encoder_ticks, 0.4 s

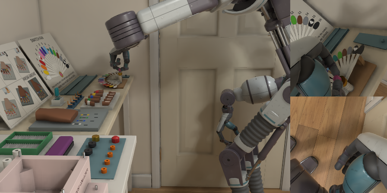R joints -9 13 -16 109 3 -75 8, 166 -155 446, -62 -13 -77, 75 17 -63, 37, tips 21 29 153, 30 87 155, 6 87 154. L joints 84 54 -77 117 32 -70 69, 695 183 855, 3 0 -100, -100 0 -3, 2, tips 24 -42 133, 27 -72 136, 9 -55 82. Torso joints 461. Base. Camera -383 1488 1204, 55 -79 -28, -82 -57 -2
1950,2198,1861,3284,2077,1195,2136,37,21,29,153,30,87,155,6,87,154,3002,2660,1170,3382,2413,1246,2834,2,24,-42,133,27,-72,136,9,-55,82,461,0,0,2048

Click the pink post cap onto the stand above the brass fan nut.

1950,2198,1861,3284,2077,1195,2136,37,22,29,153,30,87,154,6,87,154,2998,2658,1169,3378,2408,1251,2834,0,24,-44,132,27,-69,135,9,-55,82,461,0,0,2048
